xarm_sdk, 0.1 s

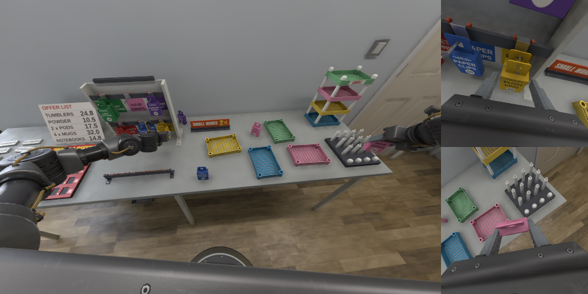R 560 -604 269, 56 -14 -82, -26 -97 -1, 53. L 705 368 116, 82 14 -55, 17 -99 -1, 66. Base. Camera 129 5 691, 65 4 -76, 6 -100 0
right.set_servo_cartesian([560.3, -603.8, 269.3, -179.6, -35.2, -15.3])
right.set_gripper_position(412)
left.set_servo_cartesian([705.1, 367.8, 115.8, -179.4, -56.5, 9.2])
left.set_gripper_position(512)
base.move(0.0, 0.0, 0.0)

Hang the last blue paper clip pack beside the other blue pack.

right.set_servo_cartesian([559.9, -603.9, 269.6, -179.6, -35.2, -15.3])
right.set_gripper_position(395)
left.set_servo_cartesian([663.9, 354.1, 120.7, -179.3, -56.2, 8.7])
base.move(-0.1, 0.0, 0.0)
